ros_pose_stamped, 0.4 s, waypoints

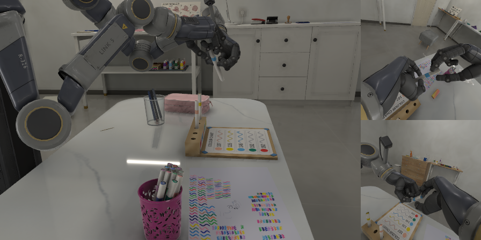R 495 65 309, 28 58 -77, 87 18 45, 17, tips 15 30 124, 24 62 125, 6 62 125, -10 40 66, -21 39 60. L 509 91 264, -39 -72 -57, -91 39 13, 1, tips 15 -35 106, 18 -56 109, 7 -45 64, -10 -42 57, -22 -41 52. Base. Camera 550 -766 404, -16 93 -33, 99 15 -3
right_pose: {position: {x: 0.4950, y: 0.0647, z: 0.3092}, orientation: {x: -0.544, y: -0.767, z: -0.335, w: 0.056}}
right_gripper: {position: 0.0168}
right_thumb: {thumb_x: 0.0153, thumb_y: 0.0303, thumb_z: 0.1240}
right_index: {index_x: 0.0236, index_y: 0.0623, index_z: 0.1253}
right_middle: {middle_x: 0.0060, middle_y: 0.0619, middle_z: 0.1253}
right_ring: {ring_x: -0.0100, ring_y: 0.0401, ring_z: 0.0659}
right_little: {little_x: -0.0214, little_y: 0.0390, little_z: 0.0598}
left_pose: {position: {x: 0.5095, y: 0.0906, z: 0.2642}, orientation: {x: 0.511, y: -0.724, z: 0.206, w: 0.414}}
left_gripper: {position: 0.0005}
left_thumb: {thumb_x: 0.0154, thumb_y: -0.0350, thumb_z: 0.1058}
left_index: {index_x: 0.0184, index_y: -0.0559, index_z: 0.1088}
left_middle: {middle_x: 0.0067, middle_y: -0.0450, middle_z: 0.0635}
left_ring: {ring_x: -0.0098, ring_y: -0.0424, ring_z: 0.0569}
left_little: {little_x: -0.0220, little_y: -0.0410, little_z: 0.0518}
base: {forward: 0.0000, left: 0.0000, turn_left: 0.000}

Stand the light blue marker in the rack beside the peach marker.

right_gripper: {position: 0.0048}
right_thumb: {thumb_x: 0.0154, thumb_y: 0.0351, thumb_z: 0.1240}
right_index: {index_x: 0.0237, index_y: 0.0542, index_z: 0.1254}
right_middle: {middle_x: 0.0060, middle_y: 0.0535, middle_z: 0.1254}
right_little: {little_x: -0.0211, little_y: 0.0390, little_z: 0.0599}
left_pose: {position: {x: 0.5095, y: 0.0906, z: 0.2642}, orientation: {x: 0.511, y: -0.724, z: 0.205, w: 0.414}}
left_gripper: {position: 0.0000}
left_thumb: {thumb_x: 0.0161, thumb_y: -0.0393, thumb_z: 0.1039}
left_index: {index_x: 0.0201, index_y: -0.0507, index_z: 0.1058}
left_middle: {middle_x: 0.0067, middle_y: -0.0450, middle_z: 0.0636}
left_ring: {ring_x: -0.0099, ring_y: -0.0424, ring_z: 0.0568}
left_little: {little_x: -0.0217, little_y: -0.0410, little_z: 0.0520}
